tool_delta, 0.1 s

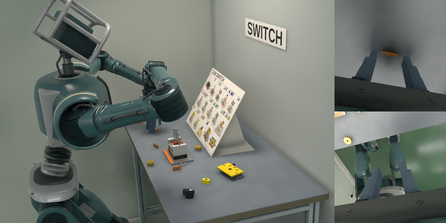R -98 563 1355, -16 99 -5, 25 -1 -97, 33. L -114 737 1835, -3 99 17, 98 -1 21, 45. Base. Camera 1586, -2 35 94, 100 7 0

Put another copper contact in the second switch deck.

R500500500 L499501505500500500500 B500500500
